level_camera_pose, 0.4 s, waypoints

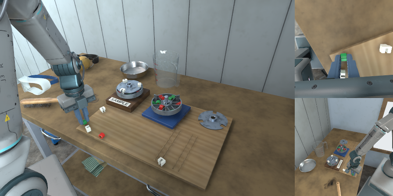R -264 476 561, 0 100 0, 74 0 67, 13. Camera 1371, -3 57 82, 100 6 0
R434619390500600500574500567013

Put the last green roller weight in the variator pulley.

R434618390500600500574500567009
